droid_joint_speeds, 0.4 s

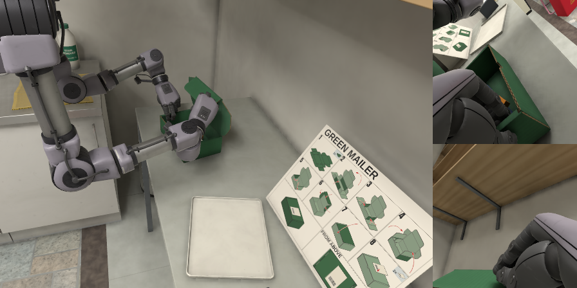R joints -3 5 101 113 -45 -71, 501 -57 214, 46 85 -26, 49 0 87, 0, tips 15 48 122, 21 52 126, 5 46 124, -12 43 56, -28 40 51. L joints 8 -10 100 29 -98 -85, 443 108 61, 15 -2 -99, -1 100 -2, 3, tips 15 -37 124, 21 -55 126, 5 -55 125, -12 -43 56, -28 -40 51. Torso joints 596. Base. Camera 51 -904 722, 43 69 -59, 87 -49 7

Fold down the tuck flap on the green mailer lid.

[0.12, 0.00, -0.28, 0.15, -0.08, -0.21, 1.00, -0.011, -0.064, 0.044, 0.003, 0.040, 0.022, 0.000, 0.038, 0.024, 0.000, 0.000, 0.000, 0.000, -0.001, 0.004, 0.00, 0.00, 0.00, 0.00, 0.00, 0.00, 1.00, 0.000, 0.000, 0.000, 0.000, 0.000, 0.000, 0.000, 0.000, 0.000, 0.000, 0.000, 0.000, 0.000, 0.000, 0.000, 0.000, 0.000, 0.000, 0.000]
